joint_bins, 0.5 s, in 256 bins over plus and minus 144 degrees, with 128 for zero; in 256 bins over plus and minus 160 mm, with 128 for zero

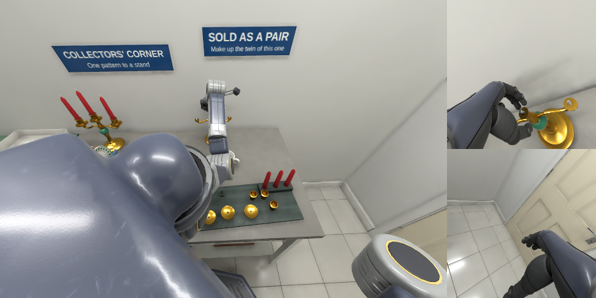R joints -26 73 86 123 -39 -103 -86, 398 -338 192, 0 0 -100, 100 0 0, 96, tips 15 -12 123, 21 106 124, 4 106 125, -13 107 122, -28 104 102. L joints 40 52 18 66 -27 -77 14, 442 692 174, 1 7 -100, -28 -96 -7, 35, tips 15 -22 124, 24 -72 125, 6 -72 125, -10 -40 65, -21 -39 59. Torso joints 621. Base. Head 55 46. Camera 80 68 663, 39 57 -72, 82 -57 0

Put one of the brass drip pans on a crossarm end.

128 128 128 128 128 128 128 255 128 128 128 128 128 128 128 128 128 128 128 128 128 128 128 128 131 128 129 128 124 127 95 128 128 128 128 128 128 128 128 128 128 128 128 128 128 128 128 128 128 128 128 128
